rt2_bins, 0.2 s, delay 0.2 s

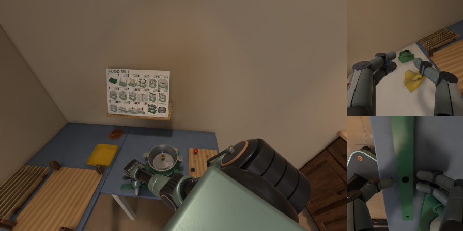R 498 -184 6, 0 0 -100, 65 -76 0, 39, tips 0 -29 129, 12 27 131, -12 27 130. L 508 367 364, 84 43 -34, 29 -87 -39, 32, tips 0 25 145, 12 -24 147, -12 -24 147. Base. Head -48 40. Camera 110 -63 896, 51 -57 -64, -75 -66 0

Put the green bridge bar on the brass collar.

0 128 128 128 128 128 128 177 128 128 128 128 128 128 128 129 129 128 128 128 128 128 128 189 128 128 128 128 128 128 128 128 128 128 128 128 128 128
